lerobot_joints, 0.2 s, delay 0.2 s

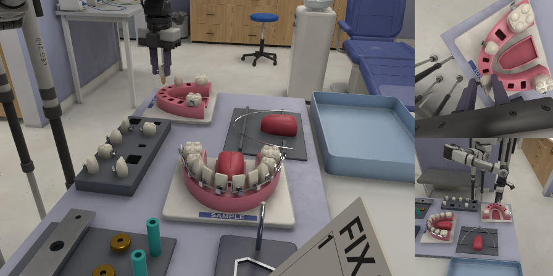R joints 20 107 -92 126 -77 79 7, 519 268 104, 0 0 -100, 99 14 0, 28. Torso joints 628. Base. Camera 1114 -470 414, -44 75 -49, 86 51 1
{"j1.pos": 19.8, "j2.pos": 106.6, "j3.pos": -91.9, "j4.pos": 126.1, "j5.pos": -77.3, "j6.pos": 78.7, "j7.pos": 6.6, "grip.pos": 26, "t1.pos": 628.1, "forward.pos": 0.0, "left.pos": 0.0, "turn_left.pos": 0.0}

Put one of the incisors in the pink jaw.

{"j1.pos": 19.0, "j2.pos": 104.7, "j3.pos": -96.0, "j4.pos": 126.5, "j5.pos": -81.4, "j6.pos": 76.5, "j7.pos": 7.6, "grip.pos": 19, "t1.pos": 628.1, "forward.pos": 0.0, "left.pos": 0.0, "turn_left.pos": 0.0}
